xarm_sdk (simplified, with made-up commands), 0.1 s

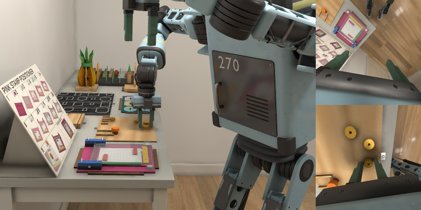R 163 -428 846, -1 0 -100, -94 34 1, 34. L 430 -43 1228, 0 0 -100, 0 100 0, 110. Base. Camera 978 879 1325, -54 -81 -25, -84 55 4
right.set_servo_cartesian([163.4, -428.4, 845.7, 179.6, -0.2, -110.0])
right.set_gripper_position(259)
left.set_servo_cartesian([430.3, -43.4, 1228.1, -180.0, 0.0, 179.9])
left.set_gripper_position(850)
base.move(0.0, 0.0, 0.0)

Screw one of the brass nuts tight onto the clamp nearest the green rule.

right.set_servo_cartesian([163.1, -427.9, 844.0, 179.9, -0.5, -110.2])
right.set_gripper_position(223)
left.set_servo_cartesian([430.3, -43.3, 1228.2, -180.0, 0.0, 179.9])
base.move(-0.1, 0.1, 0.0)
